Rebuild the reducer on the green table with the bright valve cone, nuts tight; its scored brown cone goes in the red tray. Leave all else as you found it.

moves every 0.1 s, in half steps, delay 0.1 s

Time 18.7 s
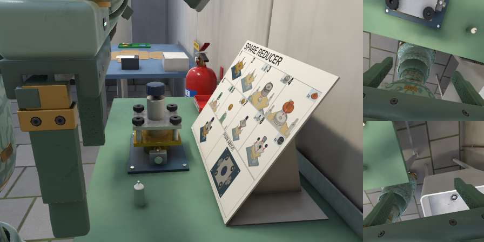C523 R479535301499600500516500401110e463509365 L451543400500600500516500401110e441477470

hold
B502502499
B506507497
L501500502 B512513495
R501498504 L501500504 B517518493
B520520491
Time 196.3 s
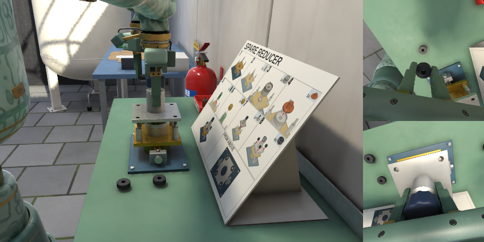C523 R484560419500600500486500599044e469491349 L471558467500600500584500446026e429479521

R499516498
R497518499
R497510499
R497504499
hold
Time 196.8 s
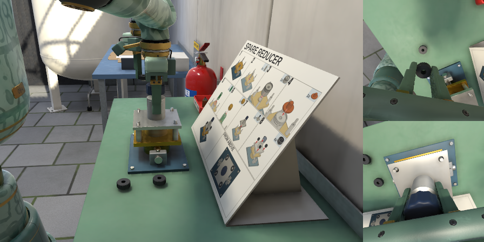C523 R484564419500600500486500599044e469493349 L471557467500600500584500446026e429479521

hold
R497488499
R497474499
R500462500
R498460501
R498472501
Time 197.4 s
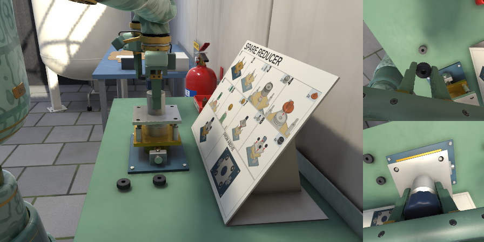C523 R484560419500600500486500599044e469491349 L471558467500600500584500446026e429479521

hold
hold
hold
R497498499
R497504499
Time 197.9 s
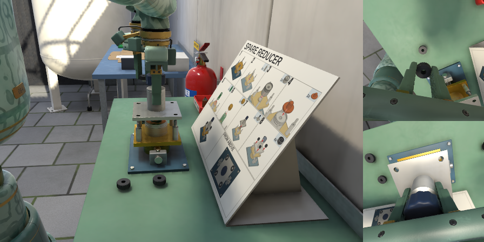C523 R484558419500600500486500599044e469490349 L471558467500600500584500446026e429479521

R499510498
R500512500
R497516499
R497516499
R497508499
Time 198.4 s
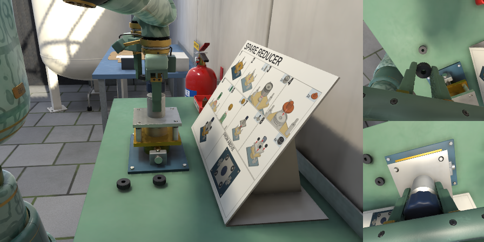C523 R484562419500600500486500599044e469492349 L471558467500600500584500446026e429479521

hold
hold
R497502499499500498520
hold
hold
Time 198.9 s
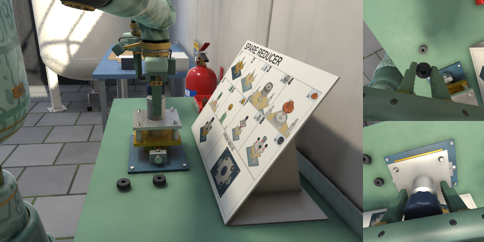C523 R484564419500600500486500599064e469493349 L471558467500600500584500446026e429479521

R500500500
R500484500
R500456500500494500500
R500422500500488500500
R498396501500482500500
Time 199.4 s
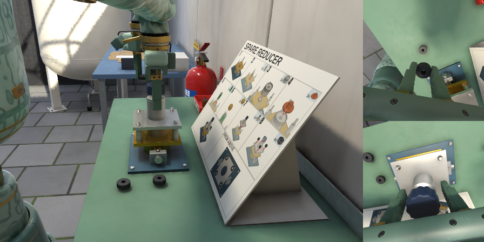C523 R484558419501600500483500599064e469491349 L471558467500600500584500446026e429479521

R494392489501476502500
R486404469501470502500
R480444452500454500500
R477500444498426501500
R479542444498404501500
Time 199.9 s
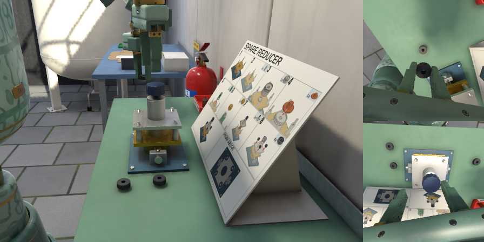C523 R481537412501600501454500589064e470475342 L471558467500600500584500446026e429479521

R480558446499398503500
R479560448501398502500
R479560448500398500500
R481560447500396500471 L498496484
R481558447498396501500 L500492453
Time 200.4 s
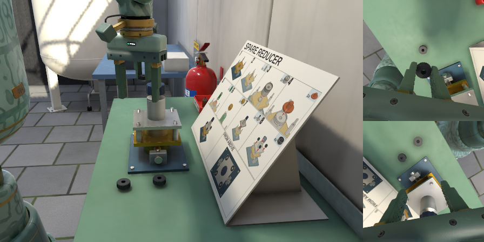C523 R476552398500600500401500517058e469477329 L471558467500600500584500446026e429479521

R481558449500398500500 L503486422
R481558449500398500500 L503482399
R481564447500404500500 L504480388
R478572446498416501500 L502478384
R483576455498438501500 L504484394
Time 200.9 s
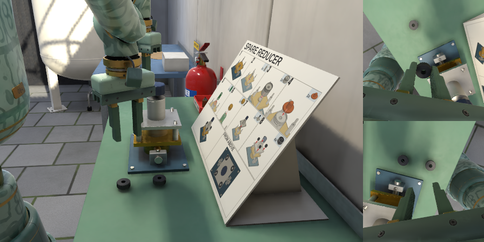C523 R471569385500600500425501434035e467480321 L472554444500600500584500446026e440476508

R488572473500464500500 L503494409
R495552487500484500500 L501512438
R498524494 L500530470
L500532494
R498498501500500500500 L498518501
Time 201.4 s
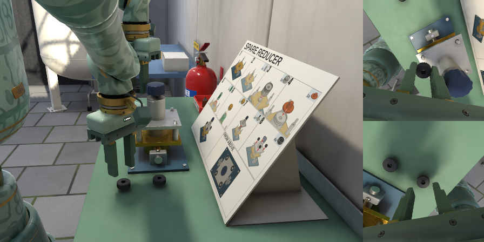C523 R469582379500600500443500418035e466487319 L472556427500600500584500446026e449477492

hold
hold
hold
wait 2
R501500502
hold
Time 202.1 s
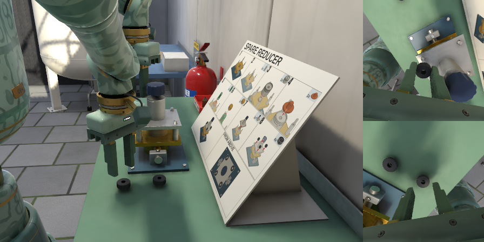C523 R469582380500600500443500418035e466487319 L472558427500600500584500446026e449478492

hold
R500498500
hold
R500502500 L500502500
R501524497 L498518501
R500544496 L498536501
R500548496 L498536501
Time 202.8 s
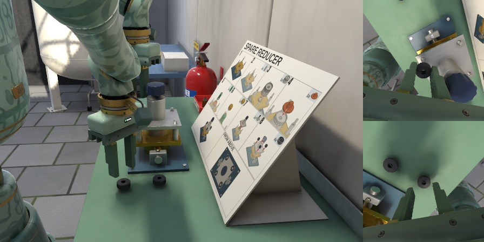C523 R469584380500600500443500418035e466488319 L472559427500600500584500446026e449479491

R499536498 L498526501
R499520498 L498516501500500500500
R500506500500500500465 L498512501
L500510500
L500510500
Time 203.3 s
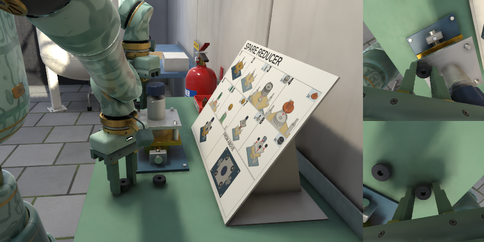C523 R470592379500600500443500418026e466493321 L472566427500600500584500446026e450484491

hold
hold
hold
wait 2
R500472500500496500500 L498506501500548500500
R505442496500490500500 L498506501500598500500
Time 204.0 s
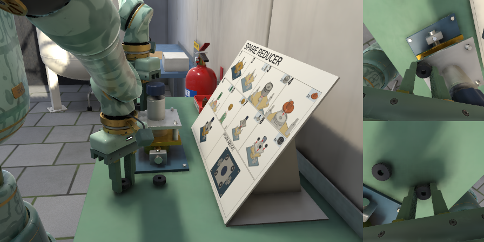C523 R469591379499600500443500418025e466493321 L472567427500600500583500444026e450484491

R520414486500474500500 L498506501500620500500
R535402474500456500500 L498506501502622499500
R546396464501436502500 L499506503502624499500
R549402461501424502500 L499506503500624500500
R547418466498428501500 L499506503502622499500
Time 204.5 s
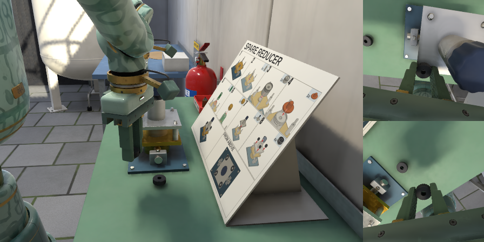C523 R477568373500600501478501402025e464477314 L472567427500600500492500400026e449489492

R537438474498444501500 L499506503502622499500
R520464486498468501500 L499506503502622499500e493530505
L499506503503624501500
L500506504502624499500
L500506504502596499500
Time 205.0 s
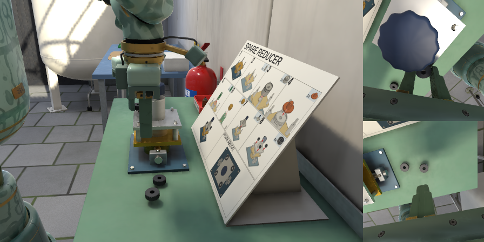C523 R484557368500600500511500401000e461466309 L472567427500600500413500451026e447495493

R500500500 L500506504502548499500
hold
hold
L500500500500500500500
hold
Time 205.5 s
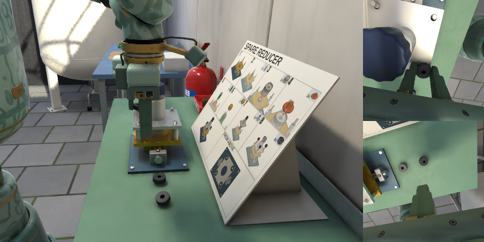C523 R484558368500600500511500401000e461466310 L472567427500600499400500492026e447497494

hold
hold
hold
R515526499500520500500 L501500502500544500500
R529554498500540500535 L501500502500590500500
R533582498500550500500 L501500502500610500500
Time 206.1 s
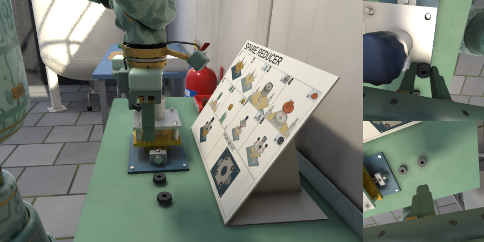C523 R486561368500600500502500400000e462468310 L472567427500600499401500512026e447497494

R532594499499546498500 L501500502500612500500
R521588499499534498500 L501500502502612499500
R511568500501520497500 L501500502502614499500
R503538501 L501500502500614500500
R500514500 L501500502500612500500
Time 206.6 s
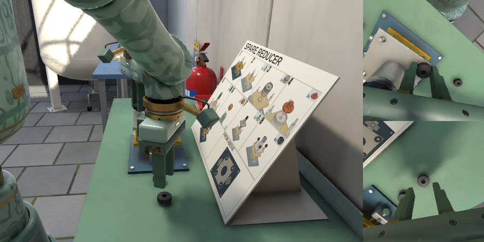C523 R491581368500600500472500404035e465483315 L472567427499600500458500591026e445501494

R500500500500500500500 L501502502500612500500
L501502502501612497500
L501502502501612497500
L501502502500612500500
L501502502500614500500
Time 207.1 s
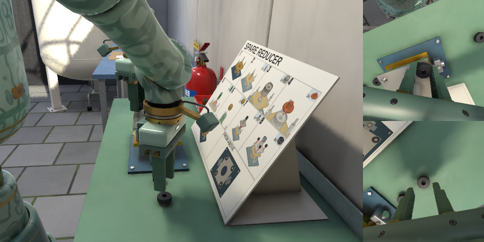C523 R491582368500600500472500404035e465484316 L472567427500600500545500589026e444505494

L500502500502614499500
L500502500502612499500
L500502500500604500510e492522496
L501502502500568500500
hold
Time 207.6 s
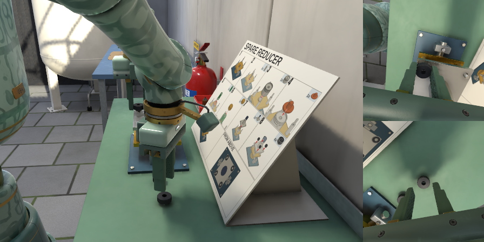C523 R492582368500600500472500404035e465484316 L472567427499600500600500504036e443510493

hold
L497500499500492500500
L497500499500452500500
L499498498500406500500
L500498500500382500500
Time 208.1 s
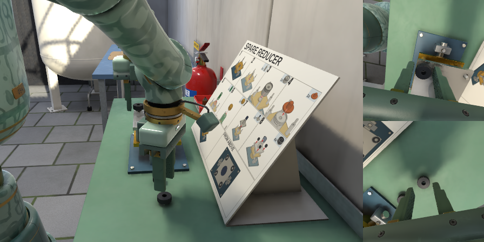C523 R492582368500600500472500404035e465484316 L472567427499600501598500522036e443510493

L500498500500378500500
L498498501500378500500
L498498501500376500500
L498500501500376500500
L500498500500378500500
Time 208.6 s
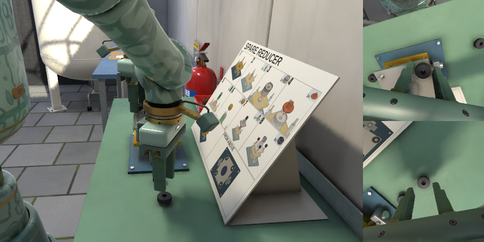C523 R492582368500600500472500404035e465484316 L472567427499600500525500597036e444505493

L500498500500378500500
L498498501500378500500e503488501
L498498501500378500500
L498500501500378500500
L500500500500378500500
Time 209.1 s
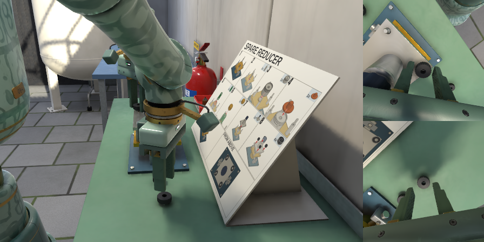C523 R492582368500600500472500404035e465484316 L472567428499600500425500567036e445501494

L499498498500376500500
L499498498500376500500
L498498501500378500500
L498498501498378501500
L500498500498378501500
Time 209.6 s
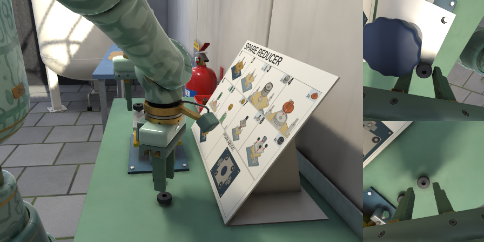C523 R492582368500600500472500404035e465484316 L472567428500600500407500463036e447496494

L500500500500378500500
L500498500500378500500
L498498501500378500500
L499498503500378500500
L498500501500376500500
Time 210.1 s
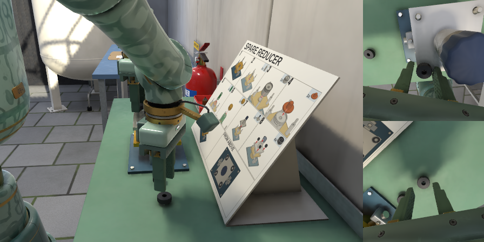C523 R492582368500600500472500404035e465484316 L472567428501600500490500400036e448490493

L500498500498376501500
L498498501498378501500
L498498501500386500500
L498500501500426500500
hold
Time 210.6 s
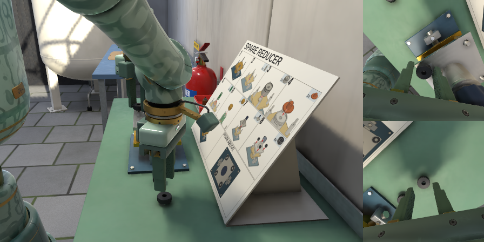C523 R492582368500600500472500404035e465484316 L472567428500600501581500442036e450484491

hold
hold
L499498498500500500465
hold
hold
hold
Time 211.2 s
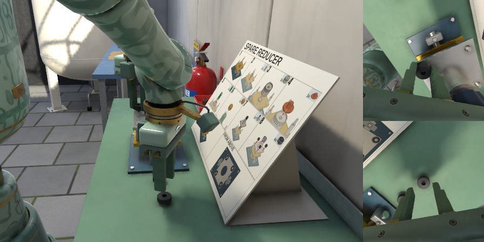C523 R492582368500600500472500404035e465484316 L472567428500600500585500447025e450484490

R497512499 L498498501500526500500e498512505
R499536498 L498498501500574500500
R498548501 L498500501500608500500
R498542501 L498500501502620499500
R498528501 L496500501502622499500
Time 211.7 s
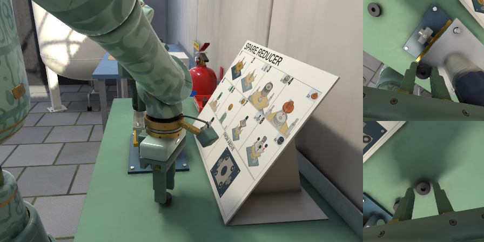C523 R492588368499600500472500404035e465488317 L473567428500600500554500416025e449487492

L496500501500624500500
R500502500499500498465 L497500503500624500500
R498498501 L495500504502622499500
L496500506502622499500
L496500506502624499500
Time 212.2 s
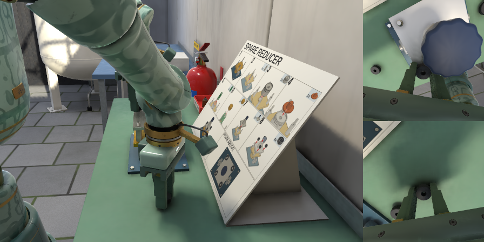C523 R492592368500600500472500404026e465491318 L473567427500600499440500420025e448492493

L496500506502624499500
L498500507502622499500
L498500507502622499500
L499500509502622499500
L499500509501622497500
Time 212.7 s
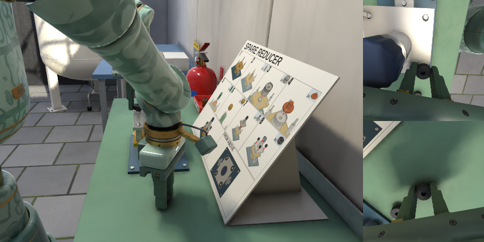C523 R491592368500600500472500404026e465491318 L472567427499600499400499507025e447497494

L501500508501622497500
L501500508501624497500
L501500508501624497500
L503500508501622497500e492524501
L503500508501622497500
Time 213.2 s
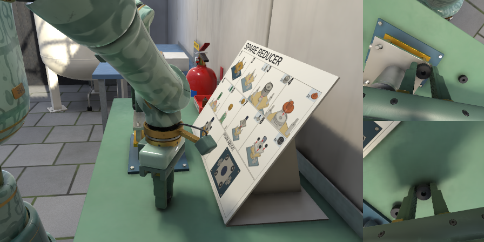C523 R491592368500600500472500404026e465491318 L472567427499600499472500596025e445502494

L503500508501622497500
L502500506501622497500
L504500505501622497500
L503500503499622498500
L501500504499624498500
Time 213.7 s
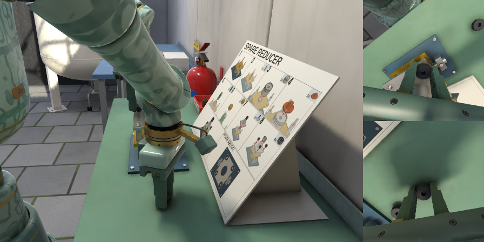C523 R491592368500600500472500404026e466491318 L472567427499600500564500577025e444507494

L501500504501624497500
L501500504502596499510
L501500502502548499500
L498500501500514500500
hold
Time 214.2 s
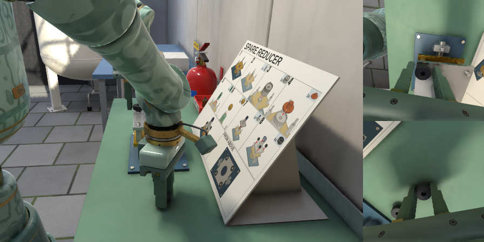C523 R491592368500600500472500404026e466491318 L472567428500600501600500499035e442510493

L500498500499474498500
L500498500499426498500
L500498500500390500500
L497500499500378500500e504488500
L499500498500378500500
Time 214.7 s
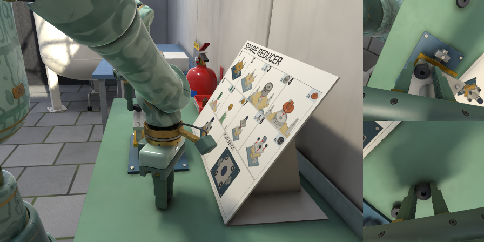C523 R491592368500600500472500404026e466491318 L472567428500600501586500552035e443508494

L499500498500378500500
L500498500500378500500
L498498501500378500500
L498498501500376500500
L498498501498376501500
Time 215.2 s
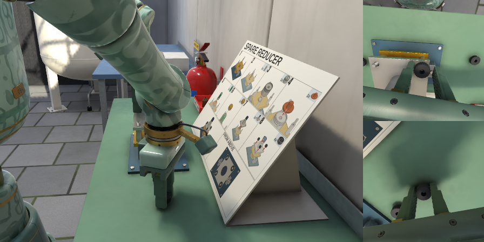C523 R491592368500600500472500404026e465491318 L472567428499600500493500600035e444504494

L499500498498378501500
L500500500500378500500
L500498500500378500500
L500498500500378500500
L497498499500378500500
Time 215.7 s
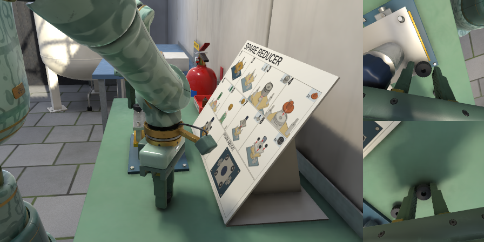C523 R491592368500600500472500404026e466491318 L472567428500600499408500539035e446499494

L497500499500378500500
L499498498500378500500
L500498500498376501500
L500498500498376501500
L498500501500378500500e503490497
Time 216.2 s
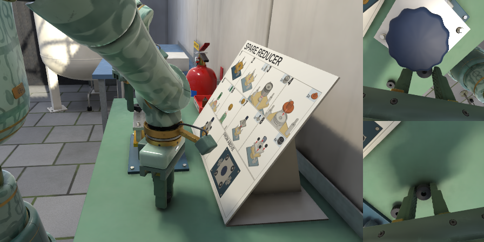C523 R491592368500600500472500404026e466491318 L472567428500600499417500444035e447494494

L498500501500378500500
L500498500500378500500
L500498500498378501500
L500498500498378501500
L498500501500376500500
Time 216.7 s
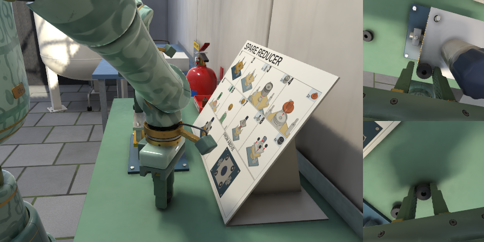C523 R491592368500600500472500404026e465491318 L472567428501600500512500401035e448490492

L497498499500376500500
L497498499500404500500
L498498501500452500500
hold
L500500500
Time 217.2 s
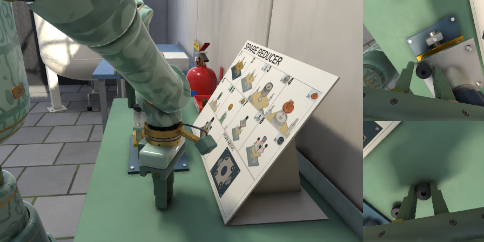C523 R491592368500600500472500404026e465491318 L472567428500600501584500446035e450485491

L500500500500500500500
L500500500500500500465
hold
hold
hold
R498486501 L498500501500526500500
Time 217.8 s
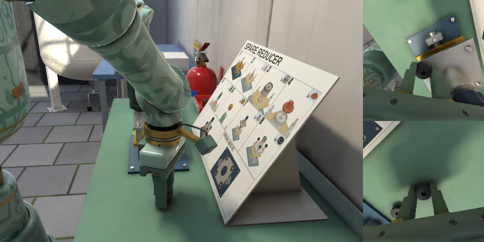C523 R491592368500600500472500404026e465491318 L472567428500600501584500446026e450485491

R498464501500496500500 L498500501500572500500
R496434501500492500500 L498500501500608500500
R488410502501488502500 L498500501500622500500
R480396503501476502500 L496500501500624500500
R471392502500460500500 L497500503500622500500
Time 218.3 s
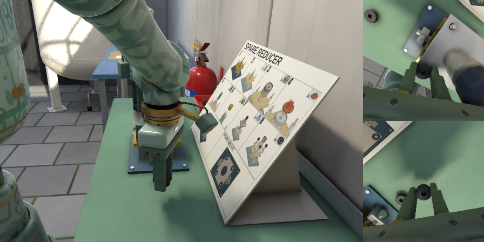C523 R491580368500600500477500403026e465482315 L473567427500600500534500406026e449488492

R467404502500452500500 L497500503500622500500
R469422503499458503500 L497500503502622499500
R480448503499472503500 L498500505502622499500
R491476503 L498500505502624499500
R496494501500496500500 L498500505502624499500
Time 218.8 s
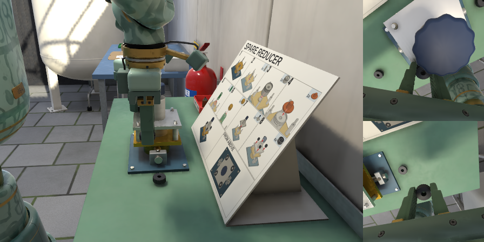C523 R484558368500600500510500400026e461467309 L472567427500600499432500427026e448494493

L498500507502622499500
L498500507502622499500
L499500509502622499500
L499500509501624497500
L501500508501624497500
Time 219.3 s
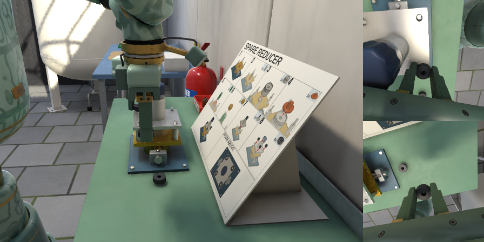C523 R484558368500600500512500401026e461467309 L472567427499600499402499517026e446498494

L501500508501622497500
L501500508501622497500e492524501
L503500508501622497500
L503500508501622497500
L502500506501622497500
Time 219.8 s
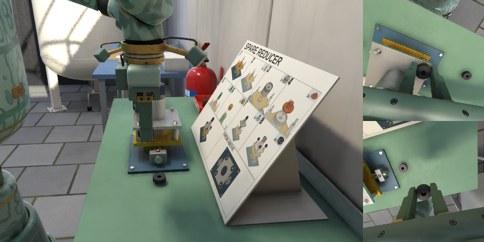C523 R484558368500600500512500401026e461467309 L472567427499600500482500598026e445504494

L502500506501622497500
L502500506502624499500
L502500506502624499500
L501500504502622499500
L501500504502622499500
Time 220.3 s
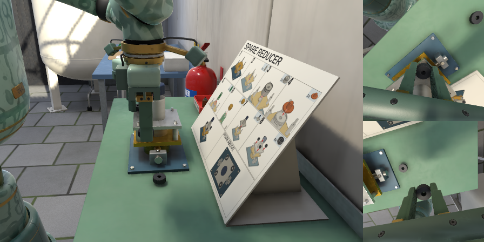C523 R484558368500600500512500401026e461467309 L472567427499600500580501560026e443508494

L501500504501596497510
L501500502499550498500
L499500503500514500500
hold
L499500498502472499500
